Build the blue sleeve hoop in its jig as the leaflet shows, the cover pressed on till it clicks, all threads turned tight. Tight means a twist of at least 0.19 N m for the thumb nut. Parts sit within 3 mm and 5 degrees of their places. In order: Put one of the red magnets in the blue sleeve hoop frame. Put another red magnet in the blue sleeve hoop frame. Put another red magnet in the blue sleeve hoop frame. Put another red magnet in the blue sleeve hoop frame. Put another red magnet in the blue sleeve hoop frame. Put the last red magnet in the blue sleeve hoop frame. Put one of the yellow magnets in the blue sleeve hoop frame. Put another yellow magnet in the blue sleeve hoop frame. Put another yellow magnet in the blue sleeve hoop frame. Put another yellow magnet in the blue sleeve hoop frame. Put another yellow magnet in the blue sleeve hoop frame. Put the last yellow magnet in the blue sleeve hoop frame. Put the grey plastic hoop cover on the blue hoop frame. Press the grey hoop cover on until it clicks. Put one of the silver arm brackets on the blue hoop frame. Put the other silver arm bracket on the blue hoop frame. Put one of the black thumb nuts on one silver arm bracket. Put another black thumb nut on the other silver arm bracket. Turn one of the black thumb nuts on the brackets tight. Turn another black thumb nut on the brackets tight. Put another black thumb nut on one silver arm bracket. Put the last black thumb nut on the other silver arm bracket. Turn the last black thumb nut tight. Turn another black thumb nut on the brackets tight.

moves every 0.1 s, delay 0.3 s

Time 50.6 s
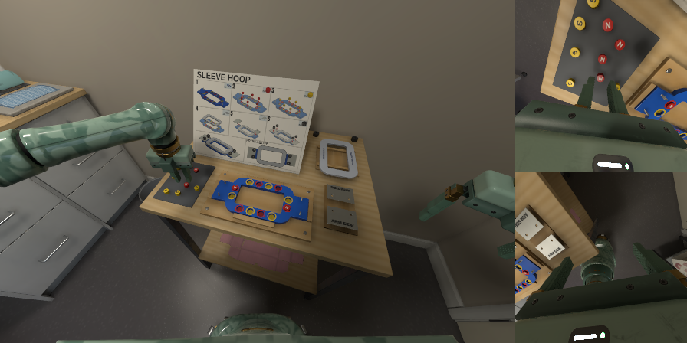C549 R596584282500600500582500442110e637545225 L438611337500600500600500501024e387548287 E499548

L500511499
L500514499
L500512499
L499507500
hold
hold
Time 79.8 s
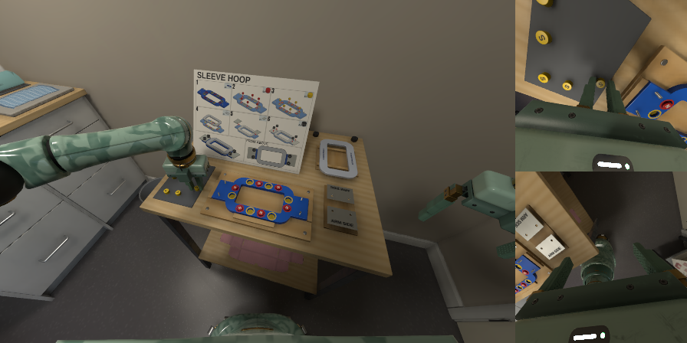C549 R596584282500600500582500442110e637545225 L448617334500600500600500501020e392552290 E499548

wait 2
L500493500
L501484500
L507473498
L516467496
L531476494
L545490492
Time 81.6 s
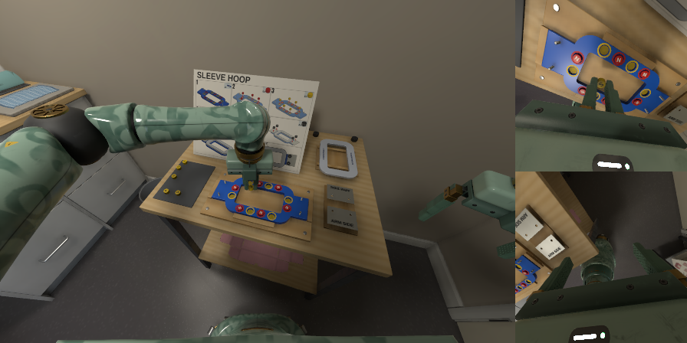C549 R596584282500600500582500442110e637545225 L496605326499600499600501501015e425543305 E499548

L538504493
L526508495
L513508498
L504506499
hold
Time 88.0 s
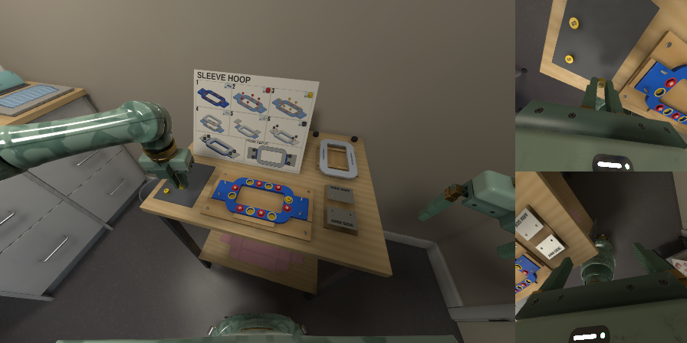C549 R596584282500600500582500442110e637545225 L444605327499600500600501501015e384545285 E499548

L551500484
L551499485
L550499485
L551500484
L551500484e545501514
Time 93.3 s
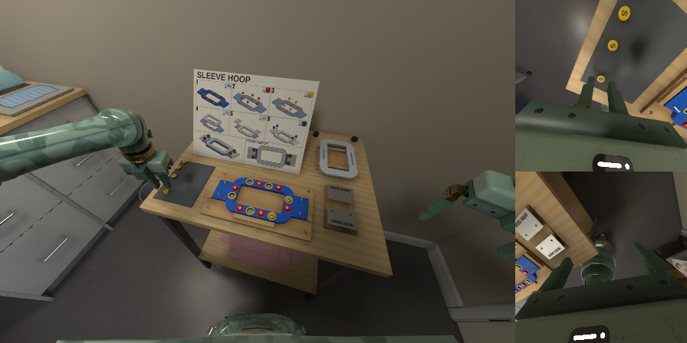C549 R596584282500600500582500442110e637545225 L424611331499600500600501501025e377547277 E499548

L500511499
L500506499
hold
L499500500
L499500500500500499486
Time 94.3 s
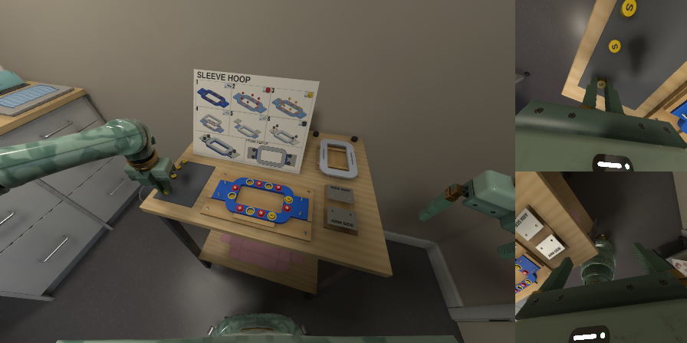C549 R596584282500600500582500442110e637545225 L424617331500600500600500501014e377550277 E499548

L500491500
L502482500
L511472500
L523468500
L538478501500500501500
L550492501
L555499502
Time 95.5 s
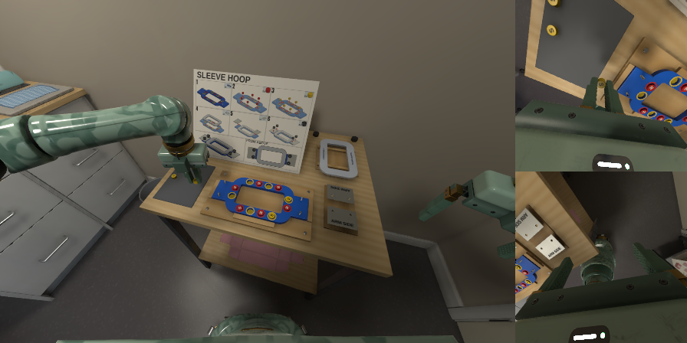C549 R596584282500600500582500442110e637545225 L454605332499600500600501501014e392544292 E499548

L555499502e547503517
L556500502
L556500502
L553500502
L544503501
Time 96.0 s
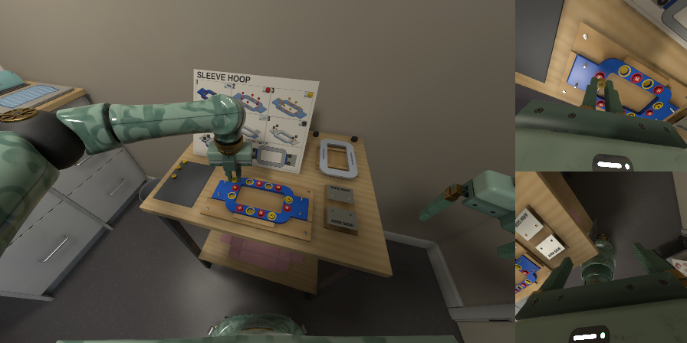C549 R596584282500600500582500442110e637545225 L480605333499600500600501501014e416543303 E499548

L532507501
L517508501
L506507501
hold
hold
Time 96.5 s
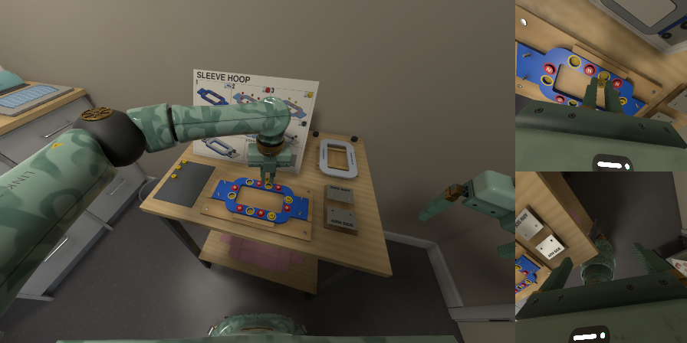C549 R596584282500600500582500442110e637545225 L506607334499600500600501501014e440545306 E499548

hold
L499505499
L498510499
L499511499
L500508499
L500505499
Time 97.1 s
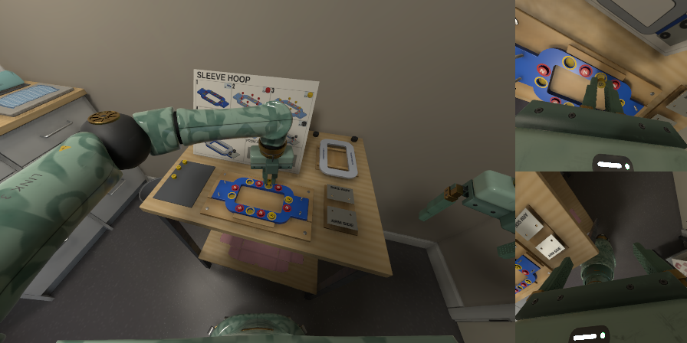C549 R596584282500600500582500442110e637545225 L507609334500600500600500501014e441547306 E499548

L499502500500500500510
L499500500500500500506
hold
hold
hold
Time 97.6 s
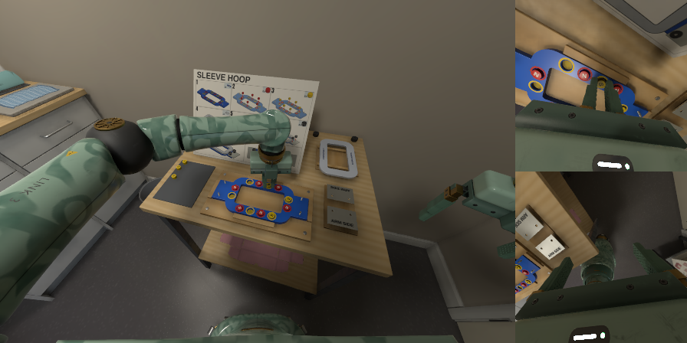C549 R596584282500600500582500442110e637545225 L507613334500600500600500501024e441549306 E499548

hold
L499492500
L495485500
L481482502
L465484505500500500504
L453490507
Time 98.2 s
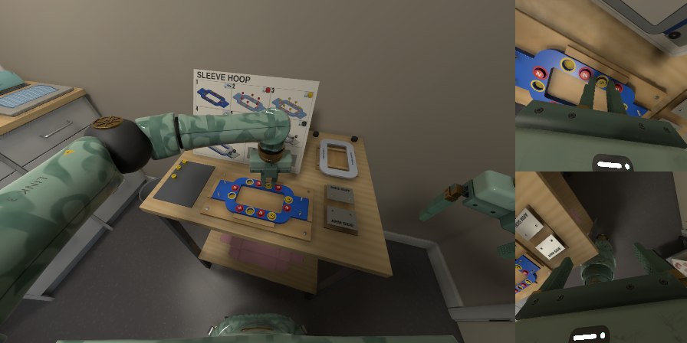C549 R596584282500600500582500442110e637545225 L506611334500600500600500501020e441548306 E499548

L448497507
L447499508
L447500508
L446500507
L446500507
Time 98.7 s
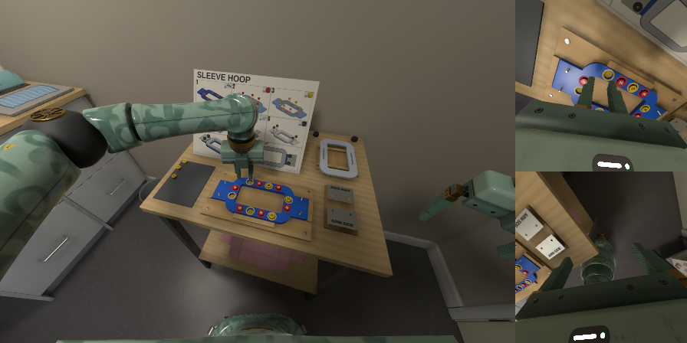C549 R596584282500600500582500442110e637545225 L485606337500600501600500501024e423544305 E499548

L446500508e464505483
L447500508
L446500508
L447499508
L447499508
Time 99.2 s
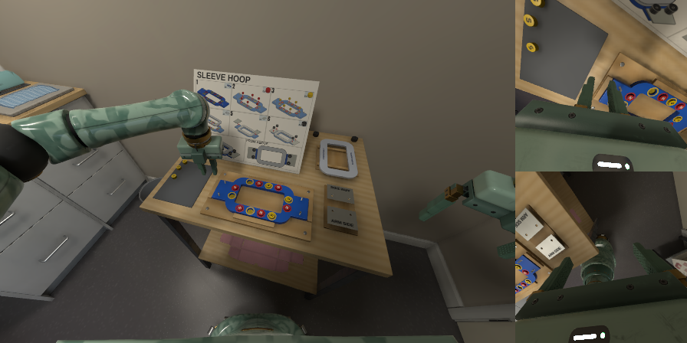C549 R596584282500600500582500442110e637545225 L456606342500600500600500501024e402545298 E499548

L450501508
L461507506
L475513503
L488513501
L497508501
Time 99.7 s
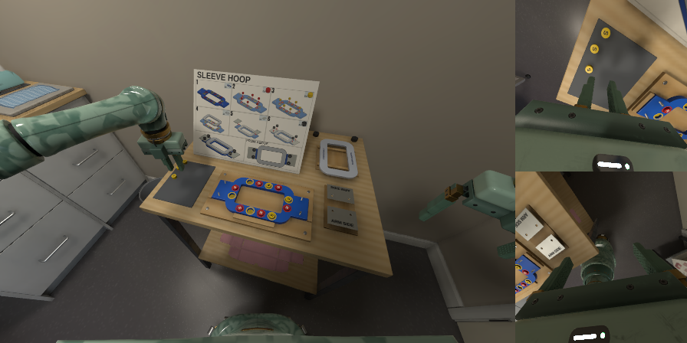C549 R596584282500600500582500442110e637545225 L429607346500600500600500501024e388546288 E499548

L500504500
hold
hold
hold
L500505500
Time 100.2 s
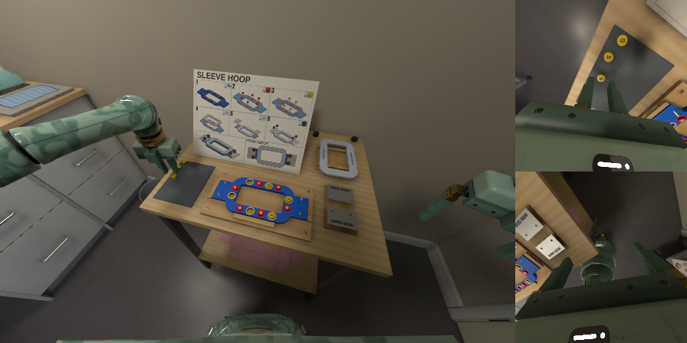C549 R596584282500600500582500442110e637545225 L425612346500600500600500501024e386549286 E499548

L500511500
L500513500
L500511500
L501507500
L500502500
hold
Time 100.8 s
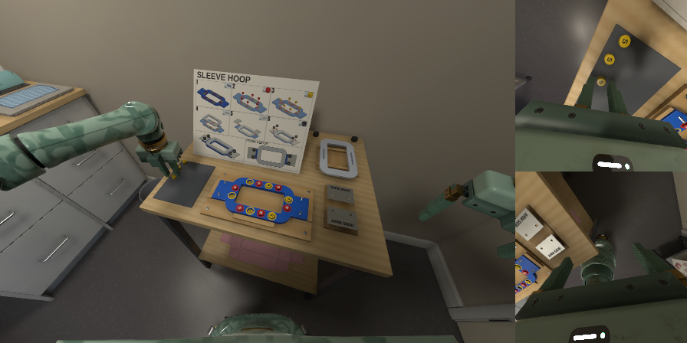C549 R596584282500600500582500442110e637545225 L425616346500600500600500501024e386551286 E499548

L500499499500500500487
hold
hold
hold
hold
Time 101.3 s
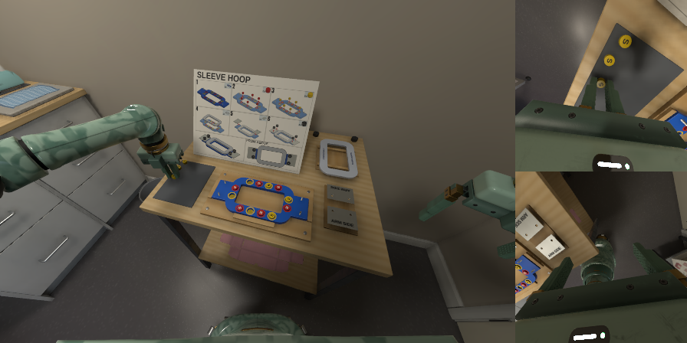C549 R596584282500600500582500442110e637545225 L425617346500600500600500501015e387552286 E499548

L499500500500500500495
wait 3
L500492500
L501484499
L508473496
L517468491
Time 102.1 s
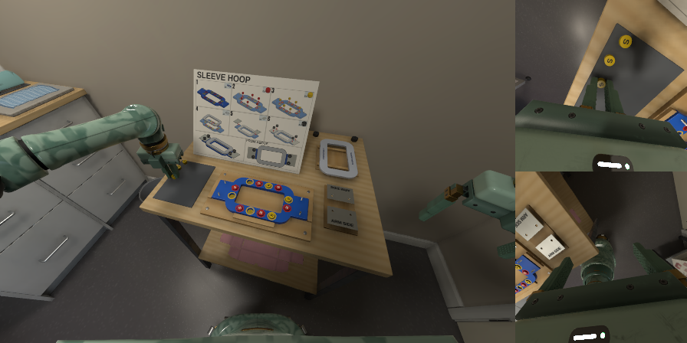C549 R596584282500600500582500442110e637545225 L425617346500600500600500501015e387552286 E499548

L530477484
L541491478
L546499475
L546499475
L546500475
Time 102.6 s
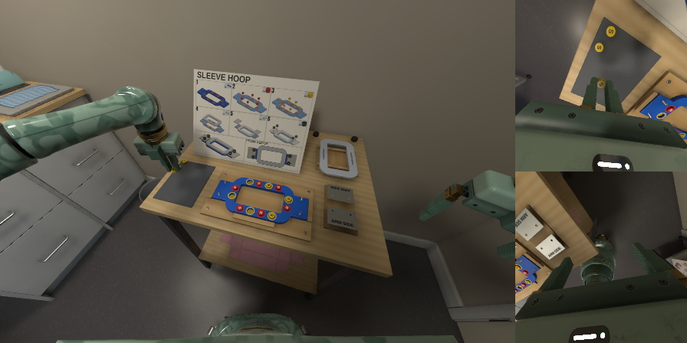C549 R596584282500600500582500442110e637545225 L432605343500600500600500501015e387546287 E499548

L547500475
L547500475
L546499476
L546499476
L546500475
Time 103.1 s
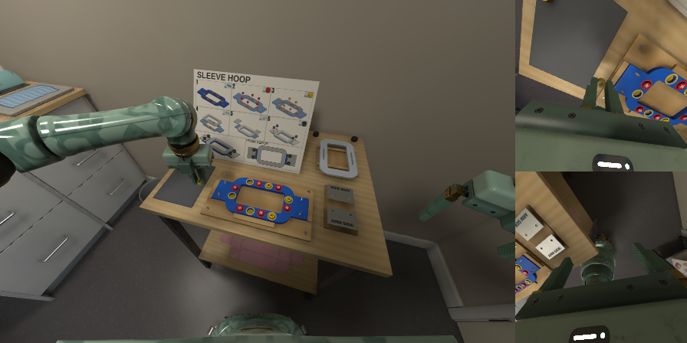C549 R596584282500600500582500442110e637545225 L456605330499600500600501501015e395544294 E499548

L546500475
L544500477
L535503482e530504509
L525507487
L513508493
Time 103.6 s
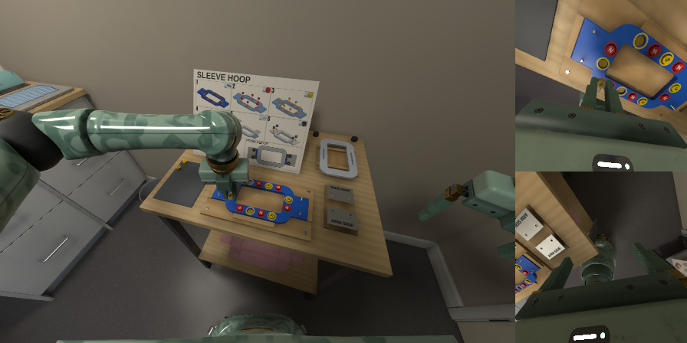C549 R596584282500600500582500442110e637545225 L481605317499600500600501501015e412542302 E499548

L504507497
hold
hold
hold
L500505500
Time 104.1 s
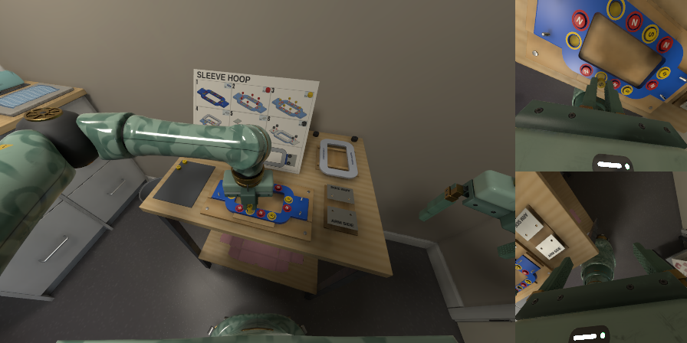C549 R596584282500600500582500442110e637545225 L493608311500600500600500501015e422544305 E499548

L500509501
L500510500
L500508500
L500505500
L500502499500500500510
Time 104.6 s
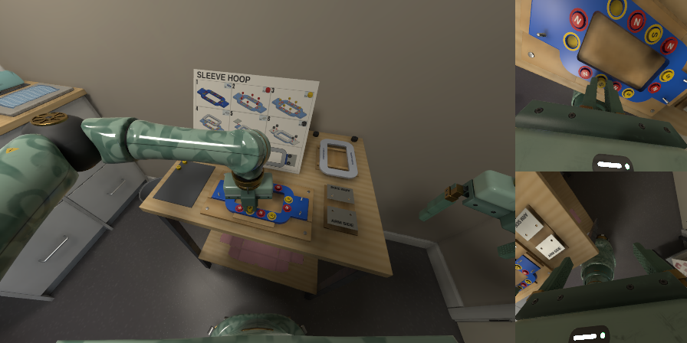C549 R596584282500600500582500442110e637545225 L493611312500600500600500501015e422546305 E499548

L500501499500500500506
hold
hold
L499499500
hold
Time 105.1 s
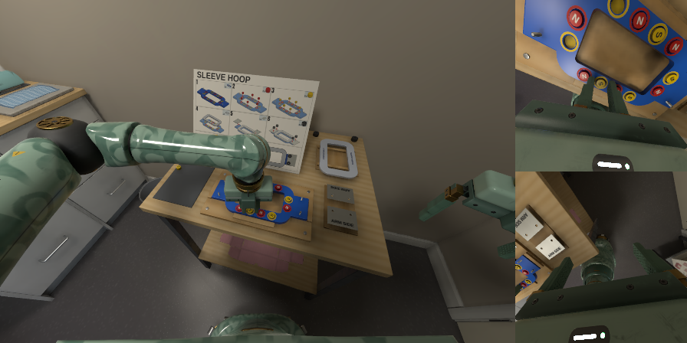C549 R596584282500600500582500442110e637545225 L493613312500600500600500501021e422548305 E499548

hold
hold
L500492500
L497485502
L484482510
L471484519500500500504
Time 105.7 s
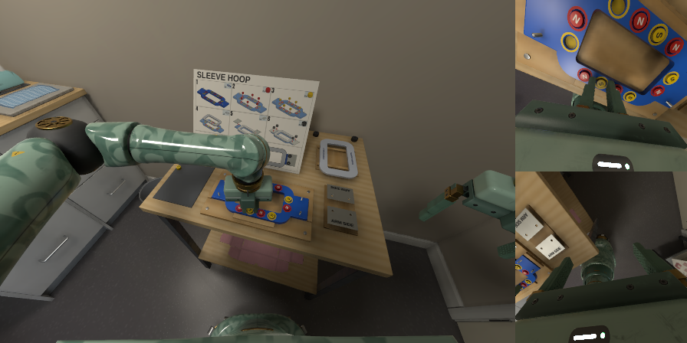C549 R596584282500600500582500442110e637545225 L493613312500600500600500501021e422548304 E499548

L462490526
L458496529
L456499530
L455500530e472507487
L456500529
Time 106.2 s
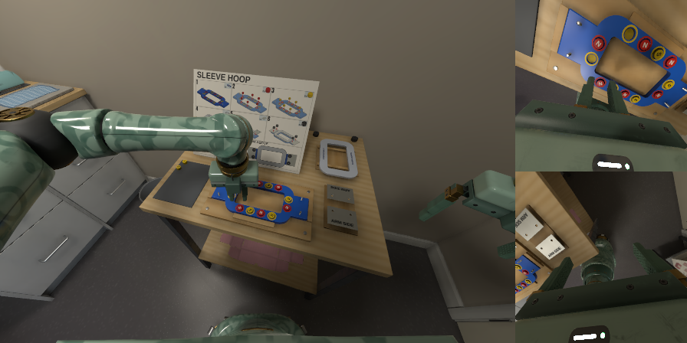C549 R596584282500600500582500442110e637545225 L482606319500600500600500501025e413543302 E499548

L456500529
L457499530
L456499530
L456499530
L457500529
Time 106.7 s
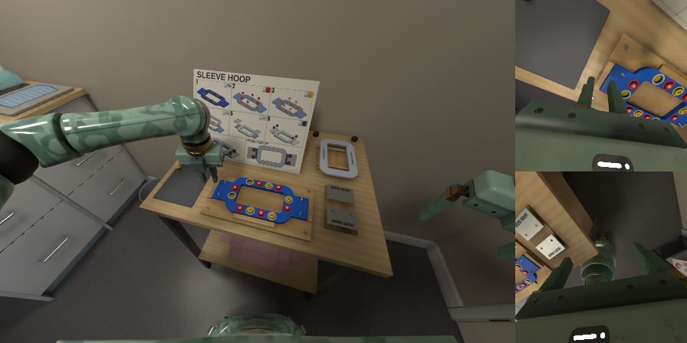C549 R596584282500600500582500442110e637545225 L459606335500600500600500501025e399545296 E499548

L457500529
L459500528
L469507521
L481513514
L492513506
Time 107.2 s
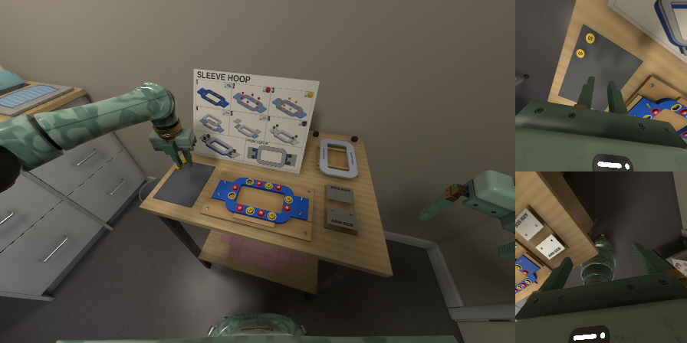C549 R596584282500600500582500442110e637545225 L435606351500600499600500501025e393547292 E499548

L498507502
L500503500
hold
hold
hold
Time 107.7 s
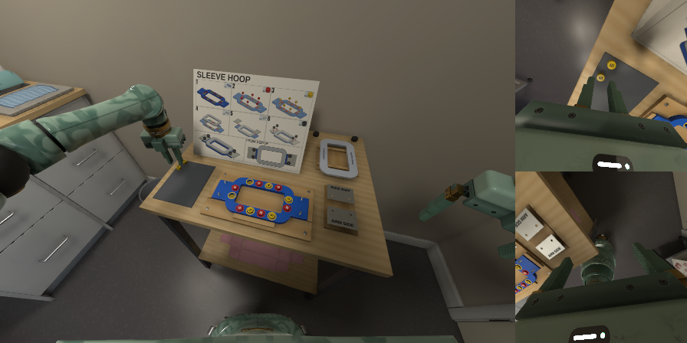C549 R596584282500600500582500442110e637545225 L426611357500600500600500501025e394550293 E499548

L500506499
L500513499
L500515499
L500512500
L500507500
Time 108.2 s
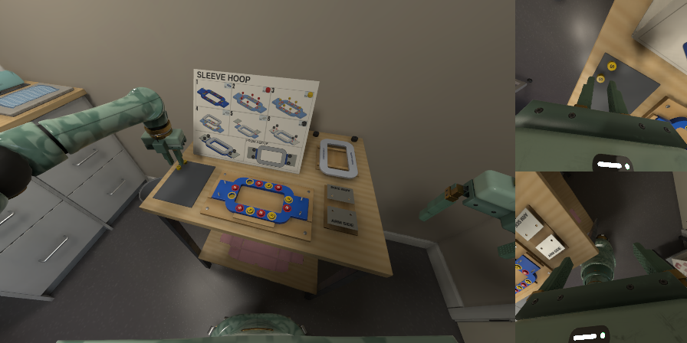C549 R596584282500600500582500442110e637545225 L425613357500600500600500501025e394550293 E499548

hold
hold
L500499499500500500486
hold
hold
hold
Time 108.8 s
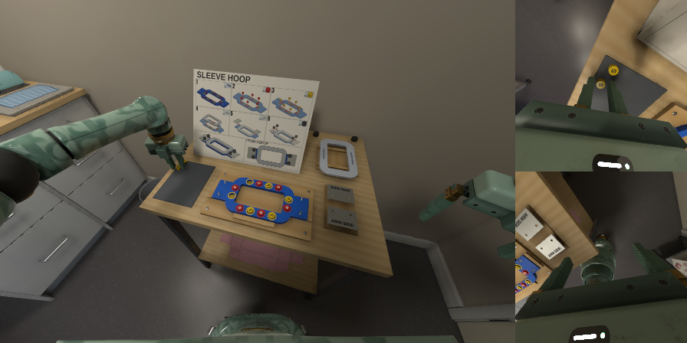C549 R596584282500600500582500442110e637545225 L425617357500600500600500501025e395553293 E499548

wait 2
L500492500
L501483499
L509472497
L519467494
L534476490
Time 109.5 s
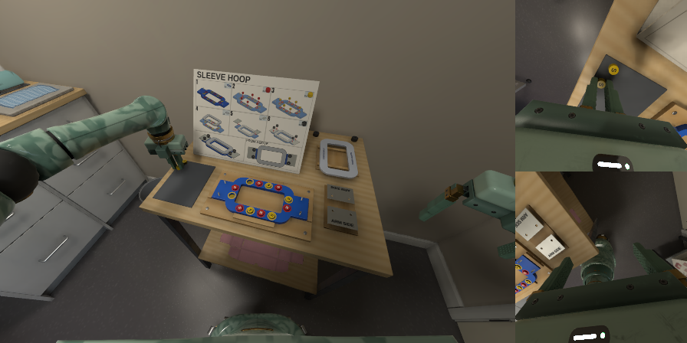C549 R596584282500600500582500442110e637545225 L425616357500600500600500501014e395552292 E499548

L546491486
L552499484
L552499484
L553500484
L553500484
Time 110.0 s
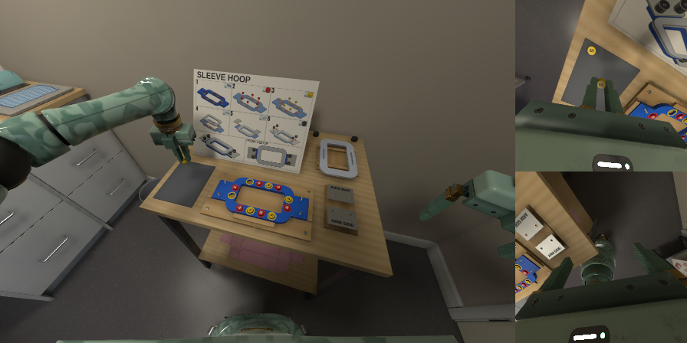C549 R596584282500600500582500442110e637545225 L439605353499600500600501501014e397546295 E499548

L552500485
L552499485
L551499485
L549500485
L541504487
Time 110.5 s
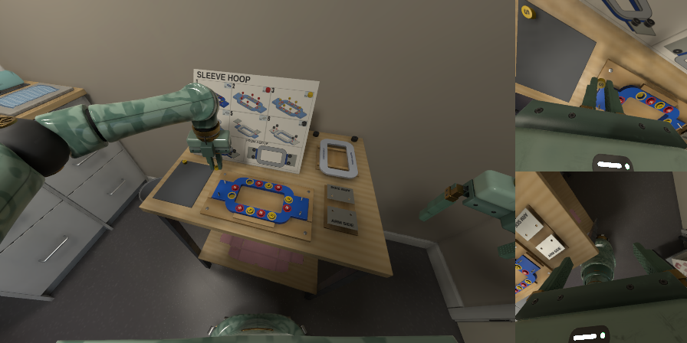C549 R596584282500600500582500442110e637545225 L467605345499600500600501501014e411545301 E499548

L530507491
L516508495
L505507498
hold
hold
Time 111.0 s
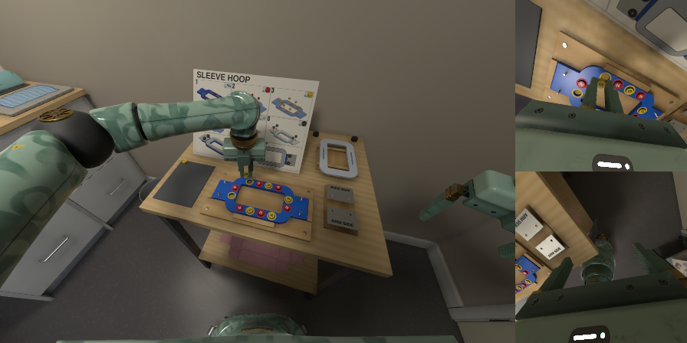C549 R596584282500600500582500442110e637545225 L490606339499600500600501501014e427545306 E499548

hold
L499505500
L499510501
L499511500
L500509499
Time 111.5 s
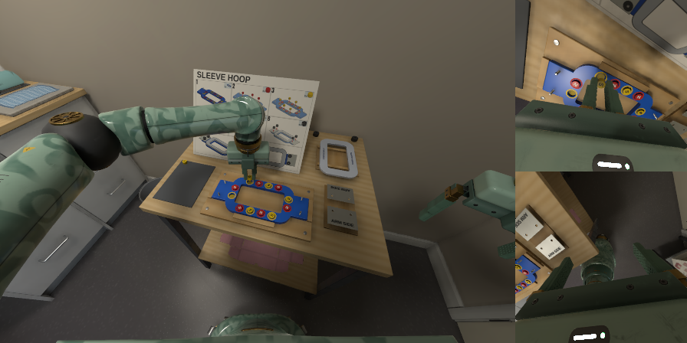C549 R596584282500600500582500442110e637545225 L492608338500600500600500501014e428546306 E499548

L500505500
L500502500500500500510
L500500500500500500506
hold
hold
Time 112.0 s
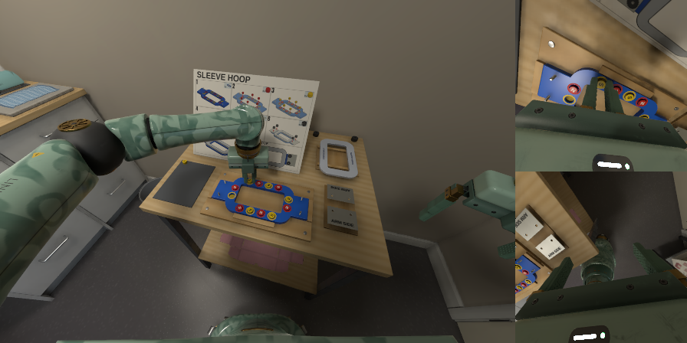C549 R596584282500600500582500442110e637545225 L491613338500600500600500501014e428549305 E499548

hold
hold
L499493500
L496486501
L483482506
L469483512500500500504
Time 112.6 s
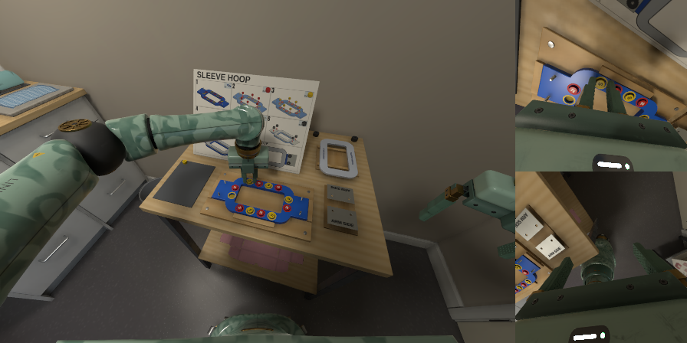C549 R596584282500600500582500442110e637545225 L491613338500600500600500501020e428549305 E499548

L459489517
L454496519
L452500520
L452500520
L452499520
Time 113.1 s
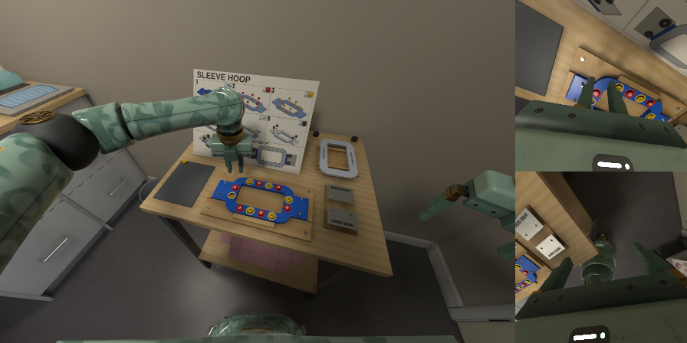C549 R596584282500600500582500442110e637545225 L477606344500600500600500501024e420545304 E499548

L452499520
L452500520
L452500520
L453500519
L456501518
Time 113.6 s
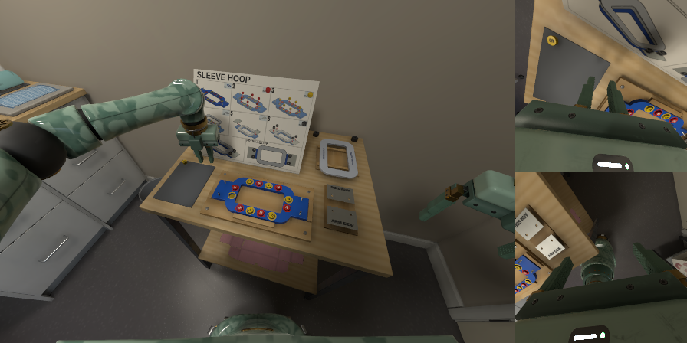C549 R596584282500600500582500442110e637545225 L452606355500600500600500501024e407546300 E499548

L467507514
L480514508
L492514503
L498508501
L500503500
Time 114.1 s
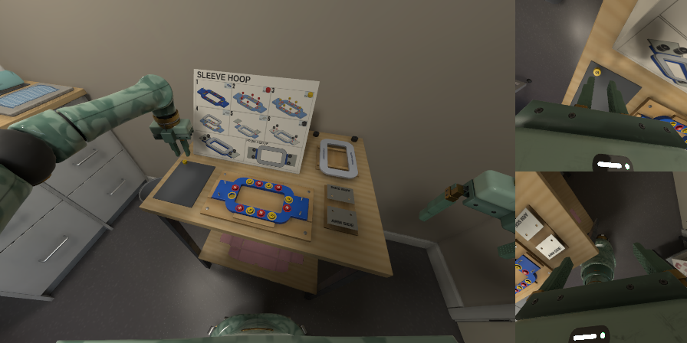C549 R596584282500600500582500442110e637545225 L430608364500600499600500501024e403548298 E499548

hold
hold
hold
L500505500
L500511500
L500514499
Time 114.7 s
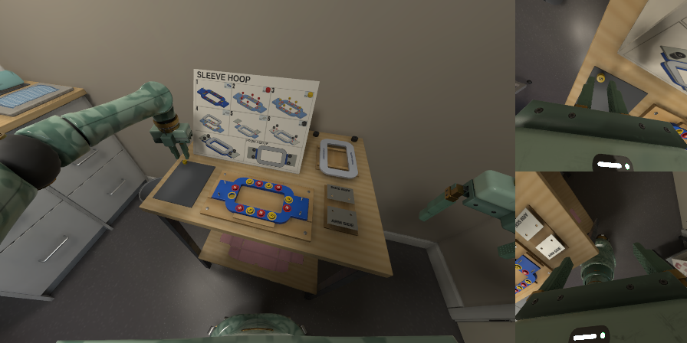C549 R596584282500600500582500442110e637545225 L429612364500600500600500501024e403550298 E499548

L500511500
L500507500
hold
hold
L500499499501500500487
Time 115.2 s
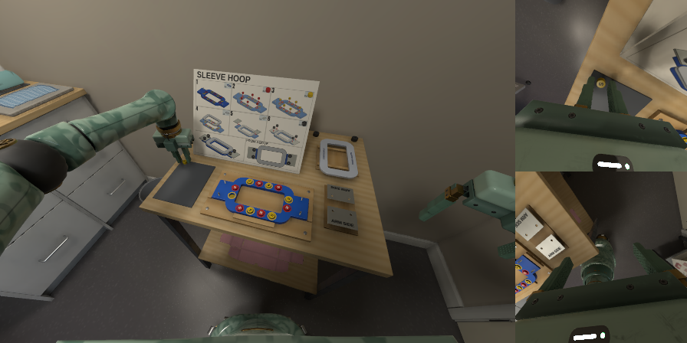C549 R596584282500600500582500442110e637545225 L429617364500600500600500501024e404553298 E499548

hold
hold
hold
L500499500500500500496
hold
